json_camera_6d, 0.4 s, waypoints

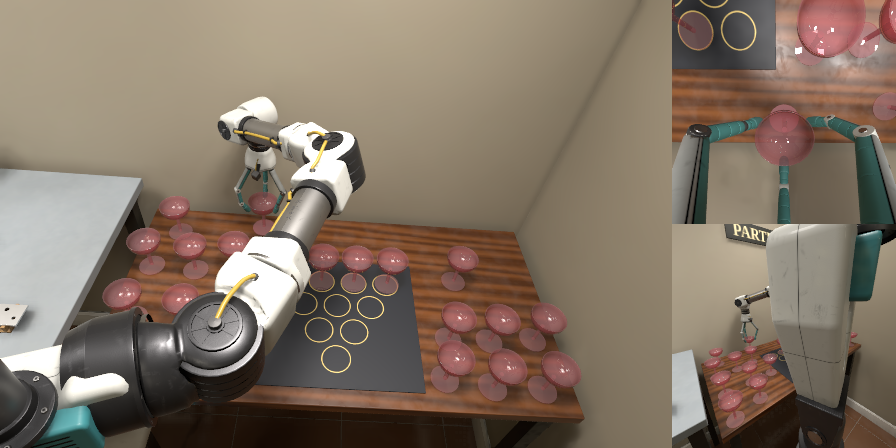R -212 -58 1266, -8 71 70, -86 -41 32, 73, tips 0 -42 199, 37 22 199, -37 21 199. Base. Camera 1733, 7 -71 -70
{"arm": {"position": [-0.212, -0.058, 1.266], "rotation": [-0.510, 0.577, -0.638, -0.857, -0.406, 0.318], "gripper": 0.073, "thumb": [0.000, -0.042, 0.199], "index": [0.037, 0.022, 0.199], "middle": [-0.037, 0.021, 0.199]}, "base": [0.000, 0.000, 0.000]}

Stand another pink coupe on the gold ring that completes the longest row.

{"arm": {"position": [-0.173, -0.053, 1.170], "rotation": [-0.518, 0.572, -0.636, -0.852, -0.411, 0.324], "gripper": 0.058, "thumb": [0.000, -0.038, 0.199], "index": [0.032, 0.018, 0.199], "middle": [-0.032, 0.018, 0.199]}, "base": [0.000, 0.000, 0.000]}
